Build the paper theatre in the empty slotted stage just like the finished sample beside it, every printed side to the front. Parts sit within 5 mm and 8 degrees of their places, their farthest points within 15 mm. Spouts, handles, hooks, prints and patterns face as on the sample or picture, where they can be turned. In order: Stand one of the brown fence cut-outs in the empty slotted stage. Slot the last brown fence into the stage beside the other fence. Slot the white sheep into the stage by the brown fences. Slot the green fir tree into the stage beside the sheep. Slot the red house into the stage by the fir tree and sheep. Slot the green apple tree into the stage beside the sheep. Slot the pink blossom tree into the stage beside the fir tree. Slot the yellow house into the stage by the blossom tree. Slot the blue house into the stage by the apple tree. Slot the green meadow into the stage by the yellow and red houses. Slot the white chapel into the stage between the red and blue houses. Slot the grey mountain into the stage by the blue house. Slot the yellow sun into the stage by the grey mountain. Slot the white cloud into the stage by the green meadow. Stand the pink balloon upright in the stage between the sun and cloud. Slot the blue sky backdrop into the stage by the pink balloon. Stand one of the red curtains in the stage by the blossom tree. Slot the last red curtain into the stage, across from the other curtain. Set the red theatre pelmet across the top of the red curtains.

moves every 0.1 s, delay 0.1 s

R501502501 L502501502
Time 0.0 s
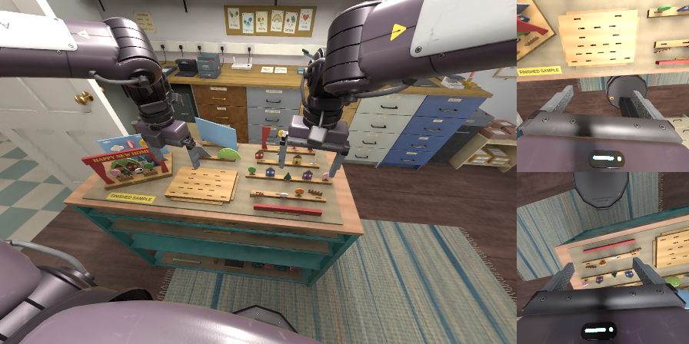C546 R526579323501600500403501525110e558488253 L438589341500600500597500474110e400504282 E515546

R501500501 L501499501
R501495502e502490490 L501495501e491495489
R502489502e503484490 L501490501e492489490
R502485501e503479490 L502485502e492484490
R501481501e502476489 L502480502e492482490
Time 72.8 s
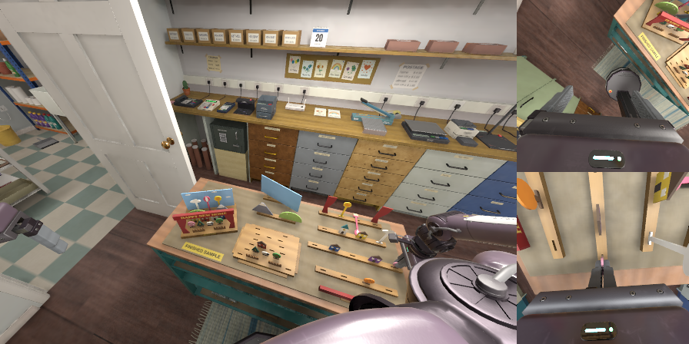C542 R633684314500600501529499596002e621555272 L383591281500600500593500537110e389506210 E478542

R500491500
R499479501
R495468501499500500500
R486463503
R474465505
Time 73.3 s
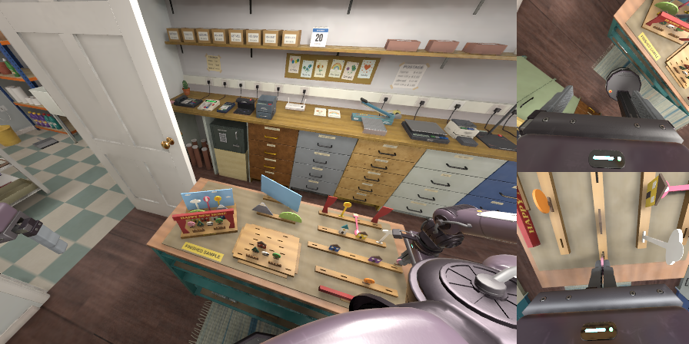C542 R630671313500600501529499596002e622549263 L383591281500600500593500537110e389506210 E478542

R460477508
R449490509e501499490
R442498510e501506498
R439502510
R438503509
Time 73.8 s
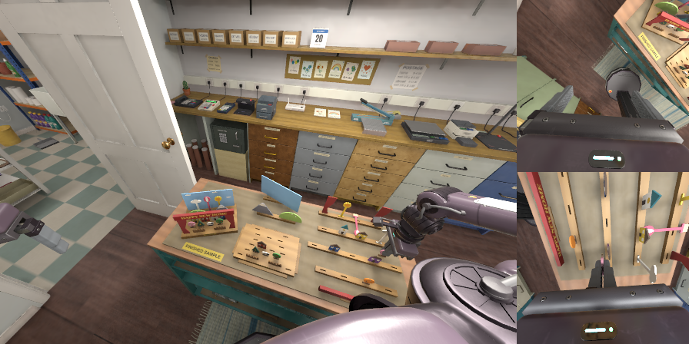C542 R604662317500600501529499596002e622550264 L383592281500600500593500537110e389506210 E478542

R439502509
R439502508
R438502508
R438502509
R439502510
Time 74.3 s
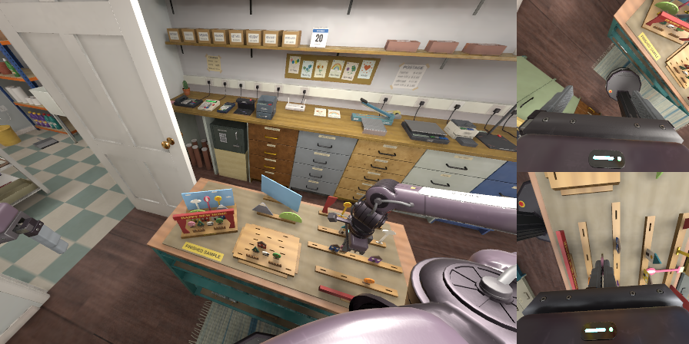C542 R569662321500600501529499596002e617558283 L383591281500600500593500537110e389506210 E478542

R439502510
R438502509e468518548
R439502508
R439501509
R439502508
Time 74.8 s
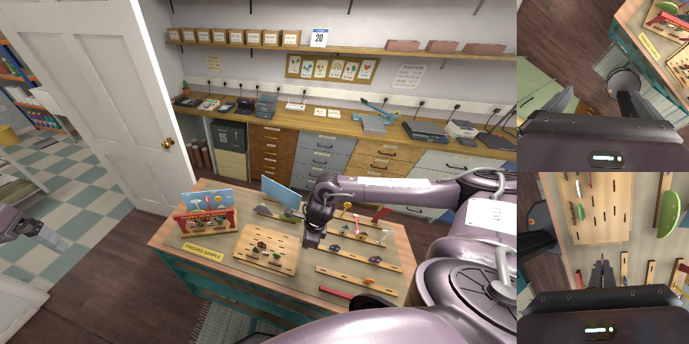C542 R535662325500600501529499596002e599569308 L384591281500600500593500537110e389506210 E478542

R437502508499501501500e443503541
R438502509e437492538
R440502510e435490531
R445507508e438494522
R451511507
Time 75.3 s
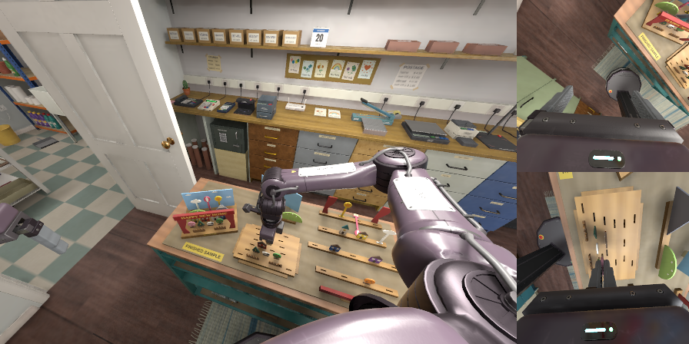C542 R501663329500600500530500596002e567568326 L384591281500600500593500537110e390506209 E478542

R463518505
R476525504
R489526503
R497523502
R500516502
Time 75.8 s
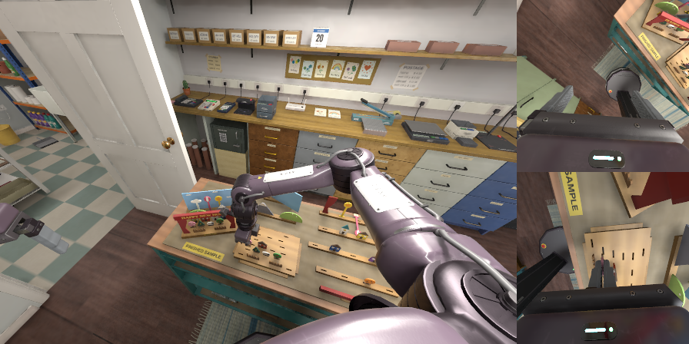C542 R486673330500600499530501596002e554574327 L384591281500600500593500537110e390506209 E478542

R500509501
R500504501
hold
hold
hold
hold
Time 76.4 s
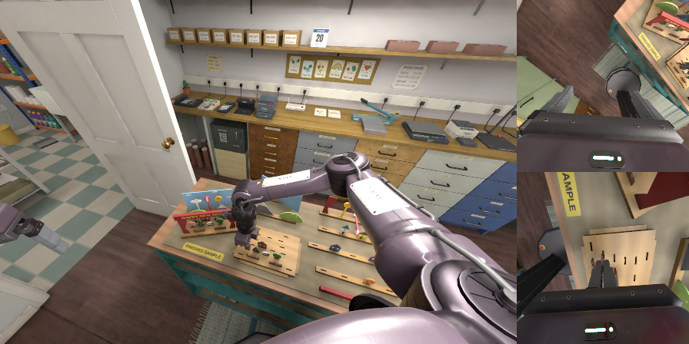C542 R485676330499600500529500596002e553575327 L384591281500600500593500537110e390506209 E478542

hold
R501501502
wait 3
R500505501501500500500
R499508502501500499500
R499508502
R500507502500500500500
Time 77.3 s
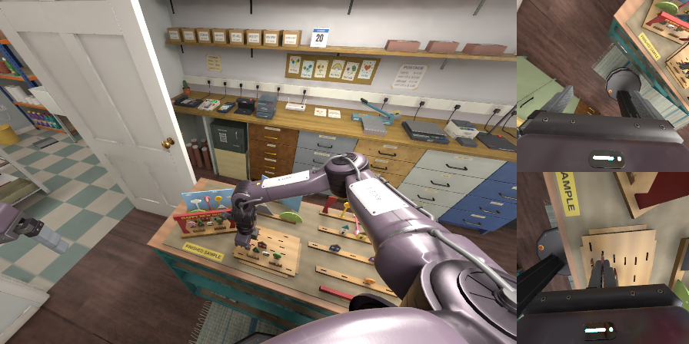C542 R485678331500600501529499596002e552576327 L384591281500600500593500537110e390506209 E478542

R501507501
R501507501
R500507502
R500508502
R501510501
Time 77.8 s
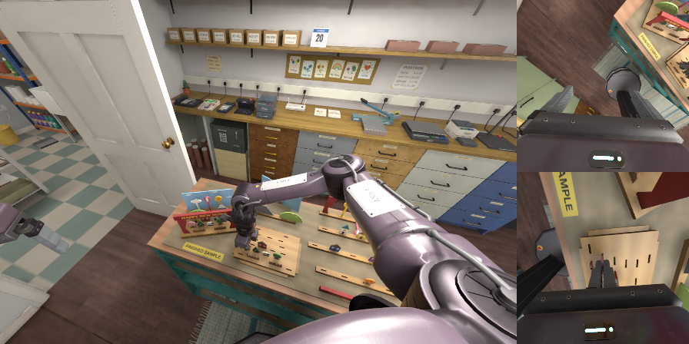C542 R485681331500600501529499596002e551577326 L384591281500600500593500537110e390506209 E478542

R501512501
hold
R501506501
hold
hold
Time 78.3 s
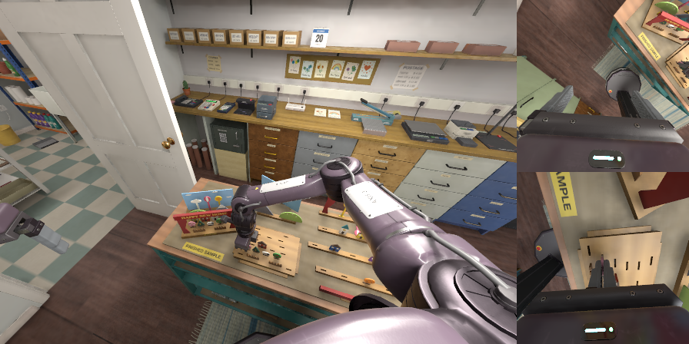C542 R485683331500600501529499596002e550578326 L384591281500600500593500537110e390506210 E478542

R501506501500500500511
hold
hold
hold
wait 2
R501499501
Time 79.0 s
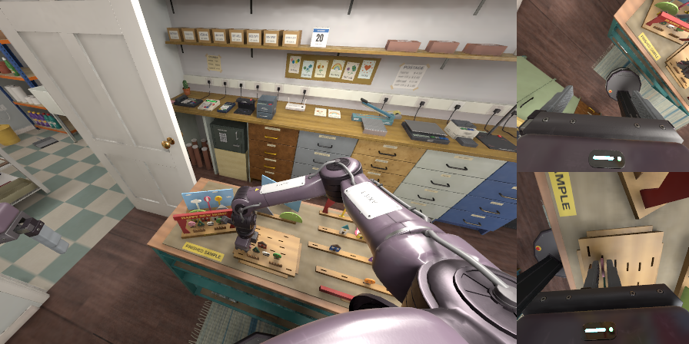C542 R485684331500600501529499596013e551579326 L384591281500600500593500537110e390506209 E478542

R500494501
R501486502
R504475502
R511472503499500500507
R522478504
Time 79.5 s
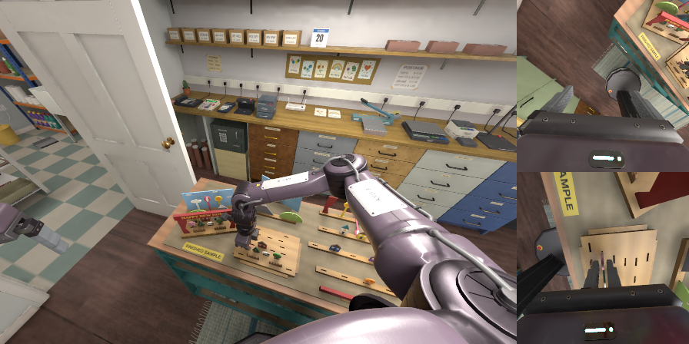C542 R486675331500600501529499596013e556573327 L384591281500600500593500537110e390506209 E478542

R535488505
R547496506
R555501508
R559503508
R560503508e546489481
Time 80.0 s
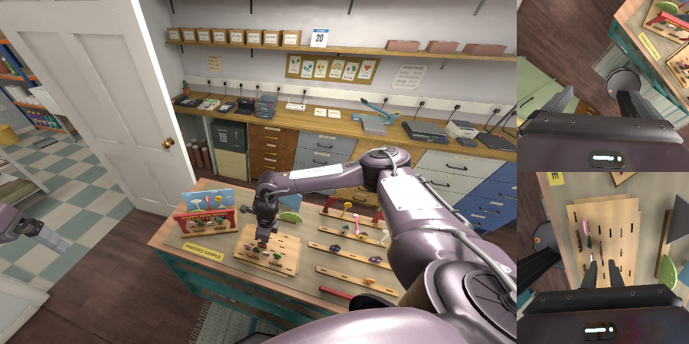C542 R510669334500600501529499596020e579569321 L384591281500600500593500537110e390506209 E478542

R561502508e543487478
R561502507
R560502507
R560502508
R561503508
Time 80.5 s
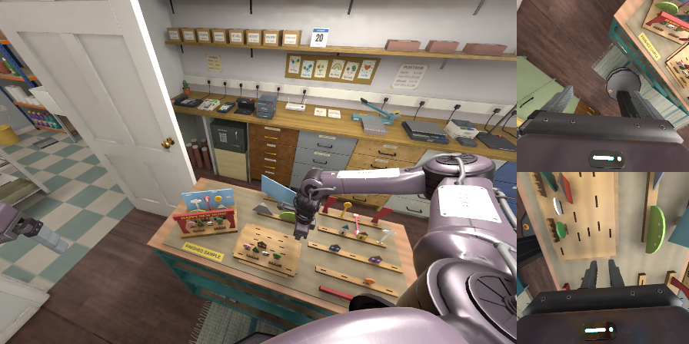C542 R544669337500600501529499596020e602563306 L384591281500600500593500537110e389506209 E478542

R561503508
R560502508
R561502509
R560502508
R560502508
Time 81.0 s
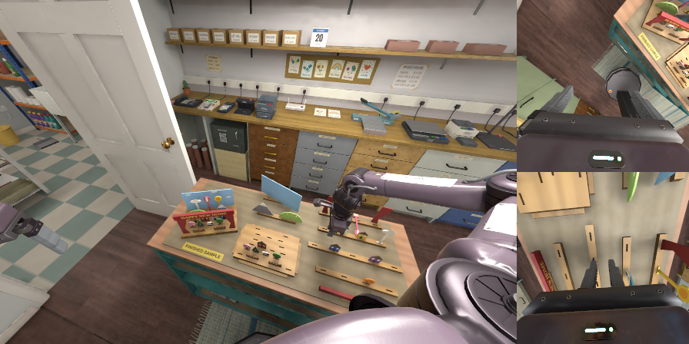C542 R577669341500600501529499596020e614561290 L384591281500600500593500537110e389506210 E478542

R560503508
R556503508
R549503507
R537506506
R523511504
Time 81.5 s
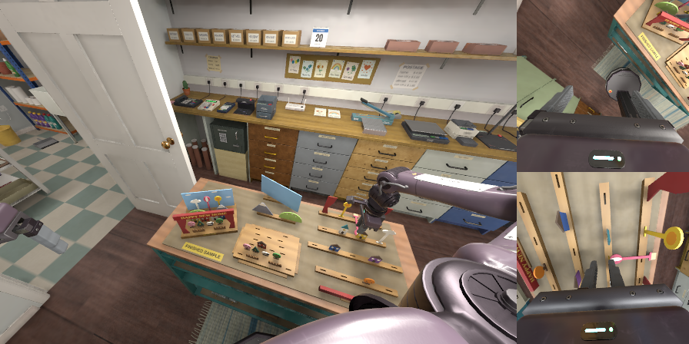C542 R607670344500600501529499596020e616560286 L383591281500600500593500537110e389506210 E478542

R512513503
R506511502
R502507502
hold
hold
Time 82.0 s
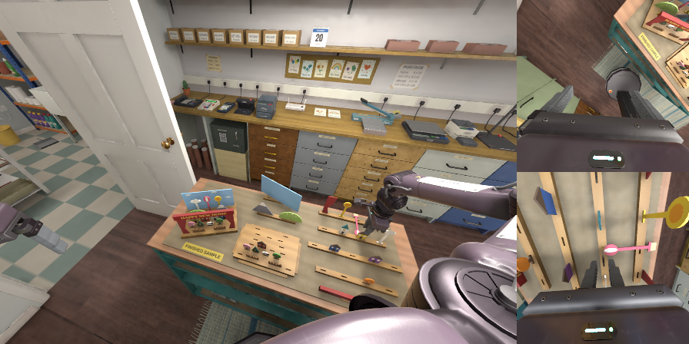C542 R612674345500600501529499596020e615561288 L383591281500600500593500537110e389506210 E478542

hold
R501506502
R502510502
R502515502
R501517502
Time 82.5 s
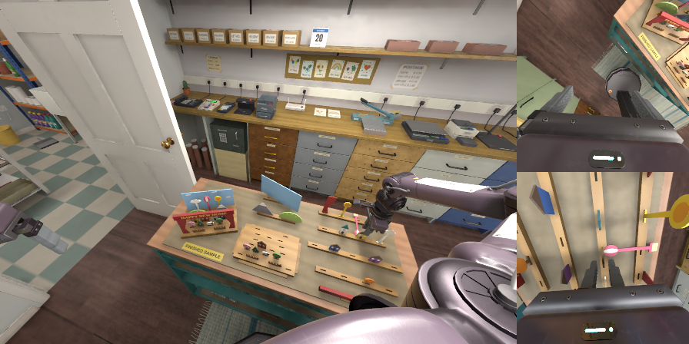C542 R612677345500600501529499596020e614562289 L383591281500600500593500537110e389506210 E478542

R501516502499501500500
R501513502
R501508502500500500500
R501505501
hold
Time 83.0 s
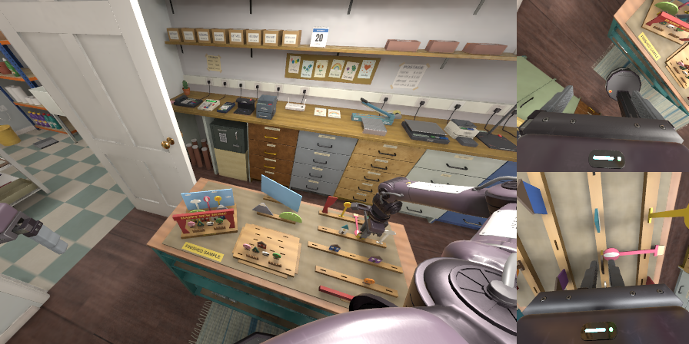C542 R612682345500600500530500595020e613563292 L383591281500600500593500537110e389506210 E478542

hold
R501503502500500500480
hold
hold
R501502502
hold
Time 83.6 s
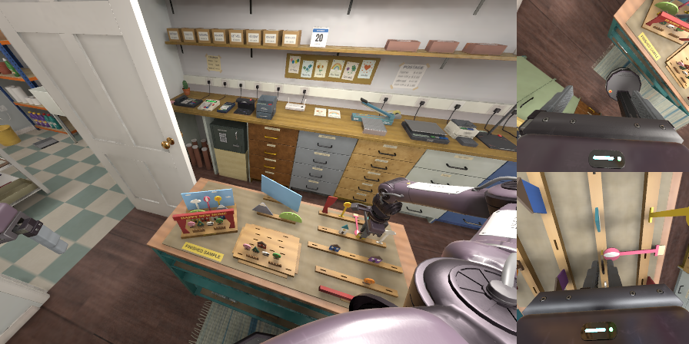C542 R612682345500600500530500595003e613563292 L383591281500600500593500537110e389506210 E478542

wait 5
R501503502
hold
hold
R501499502
R501493502
R500481502
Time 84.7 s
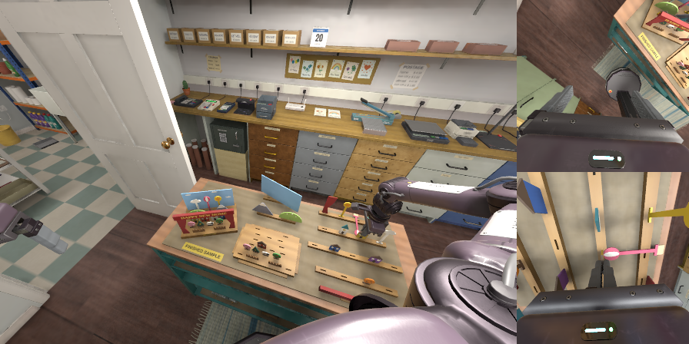C542 R612680345500600500530500595003e613563291 L383591281500600500593500537110e389506210 E478542

R497470502
R490463500
R480463500
R467471500
R455482499
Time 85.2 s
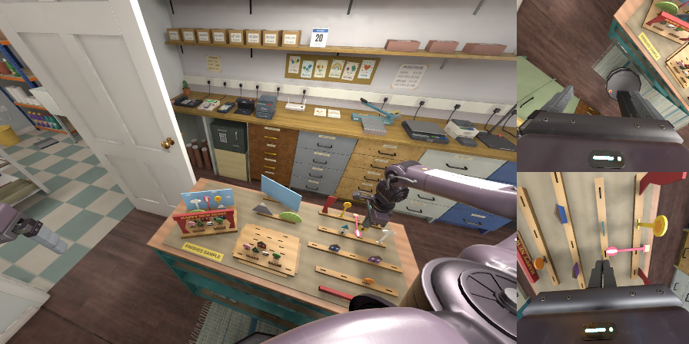C542 R603661345500600501530499595003e617559283 L383591281500600500593500537110e389506210 E478542

R446492499
R442499498
R441502497
R441503497e489501522
R441503497e484499526 Le498500492
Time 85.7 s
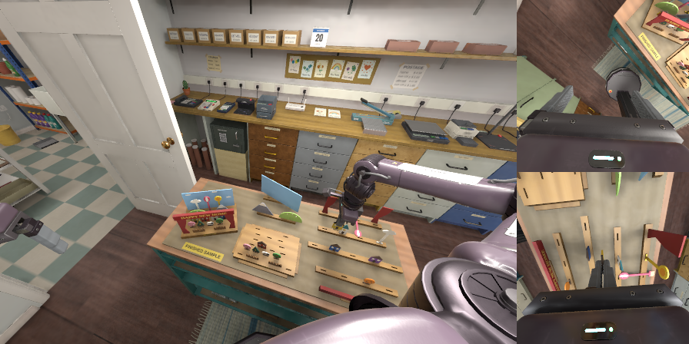C542 R571658342501600500530499595003e613560292 L384592281500600500593500537110e389506210 E478542

R441502497e481499530
R441502498
R441502498
R441502497
R441502497
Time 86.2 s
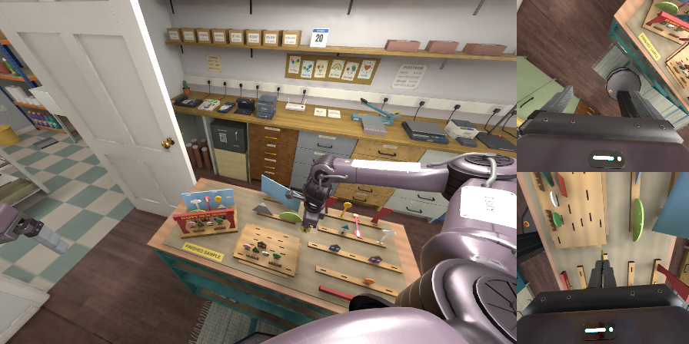C542 R537658340501600500530499595003e598562310 L384591281500600500593500537110e389506210 E478542

R441502497e456503532
R441502498e451502530
R442503498e448504526
R443505497e448505521
R449511497e449506516
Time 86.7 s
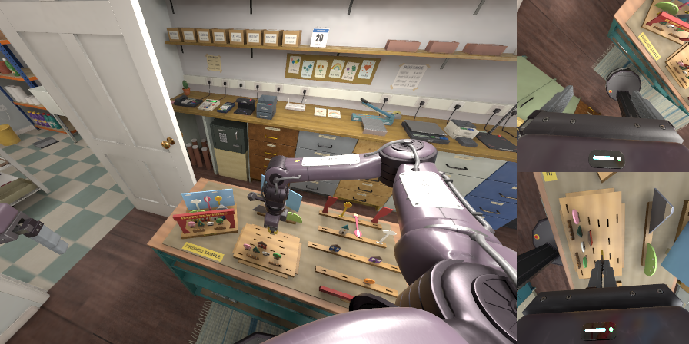C542 R505659337501600500530500595003e572564325 L384591281500600500593500537110e390506209 E478542

R459518498e456509510
R472524500
R484528500
R493526501
R499521502
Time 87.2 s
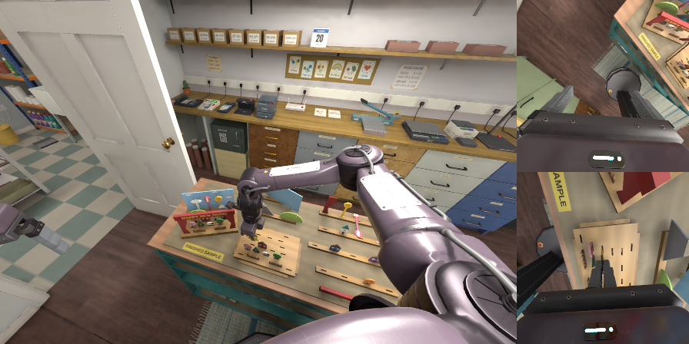C542 R490671336500600500530500595003e557571327 L384592281500600500593500537110e390506209 E478542

R501514502
R500508502
R500504501
hold
hold
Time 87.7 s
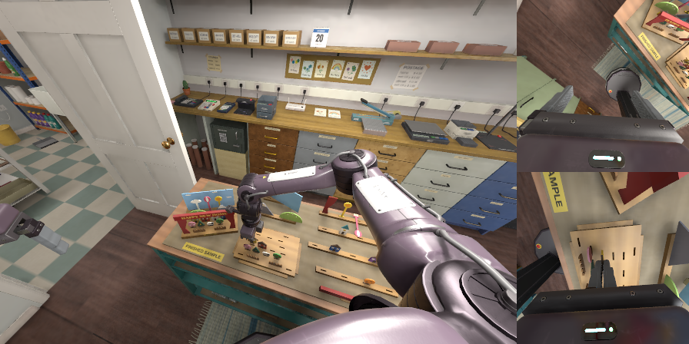C542 R490675336500600500530500595003e556573327 L384592281500600500593500537110e390506209 E478542

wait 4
R500501501
hold
hold
hold
R500505502500499500500
R500508502500499501500
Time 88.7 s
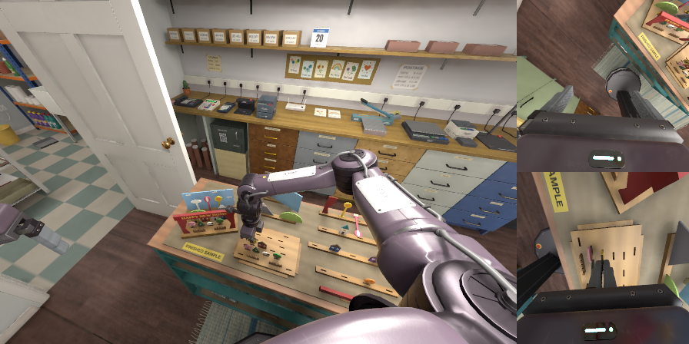C542 R490675336500600500529499596003e556573327 L384592281500600500593500537110e390506209 E478542

R501508501
R501507502
R500507502
R500508501
R500508501
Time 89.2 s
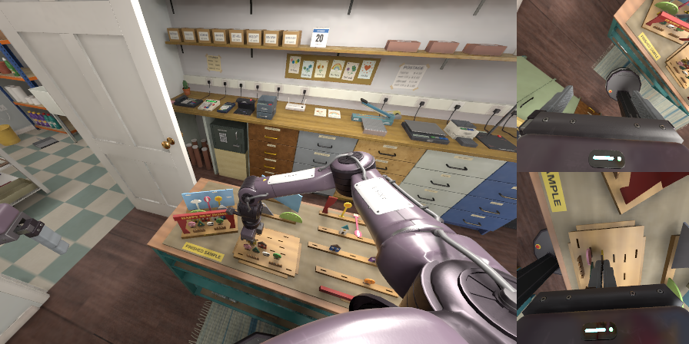C542 R490678336499600500529500596003e556575327 L384592281500600500593500537110e390506209 E478542

R500508501
R501510502
R501511502
R501509502
hold
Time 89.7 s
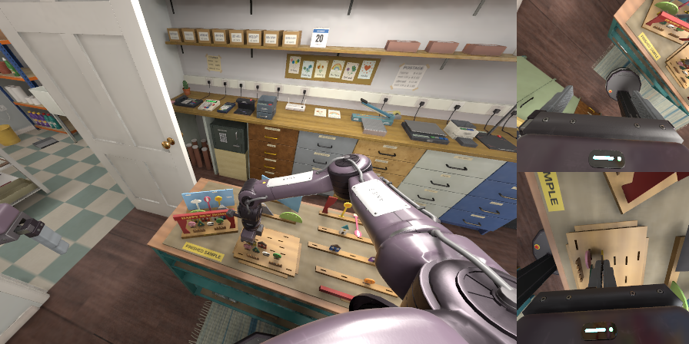C542 R490681337500600500529500596003e555577327 L384592281500600500593500537110e390506210 E478542

hold
hold
R501506501500500500510
hold
hold
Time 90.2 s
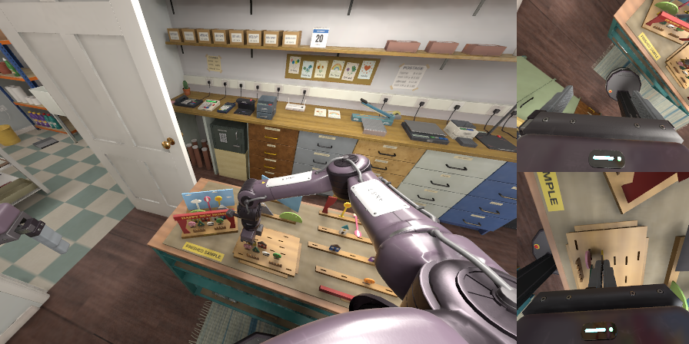C542 R490681337500600500529500596003e554576327 L384592281500600500593500537110e390506210 E478542

hold
hold
R500502502
R501498501
R501494501
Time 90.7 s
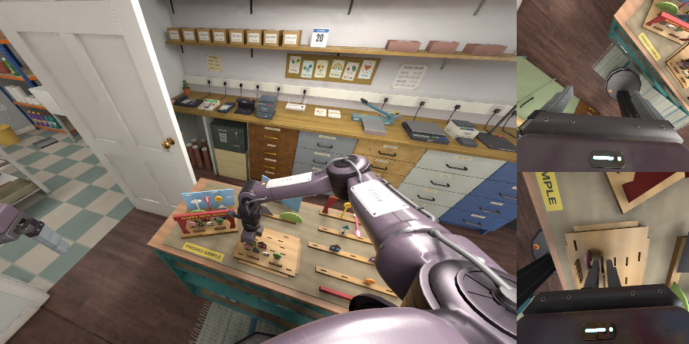C542 R490682336500600500529500596013e555577326 L384592281500600500593500537110e390506209 E478542

R501487502
R503481502
R511483501500500500507
R522492500
R535499499
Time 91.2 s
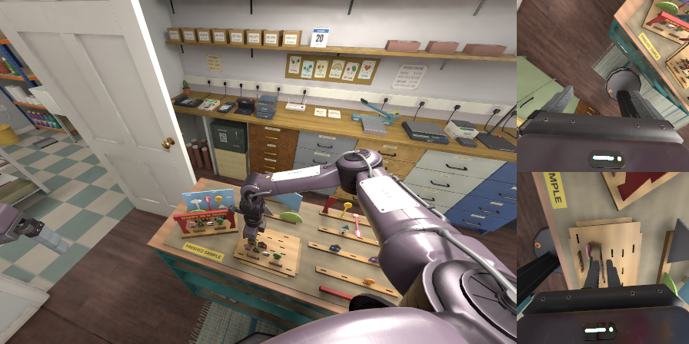C542 R495673336500600501529499596013e562572326 L384592281500600500593500537110e390506209 E478542

R547502498499500500500
R556502498
R560502498
R562502497
R561502497
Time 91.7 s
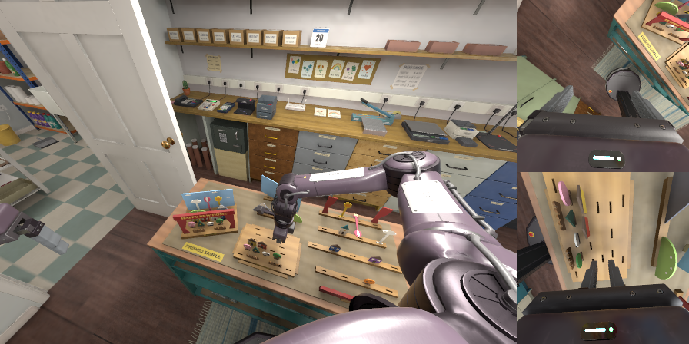C542 R525673334500600501529499596020e588568317 L384591281500600500593500537110e389506209 E478542

R561502497
R561503497
R561503498
R560502498
R557502498
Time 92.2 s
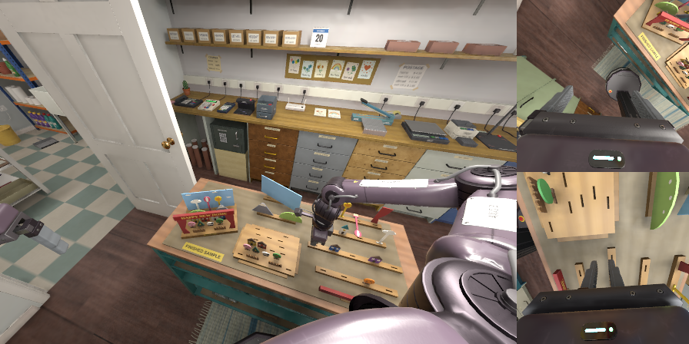C542 R559673332500600500529500596020e609563297 L384592281500600500593500537110e389506210 E478542

R549503499
R537503499
R524502500
R513503501
R505505502
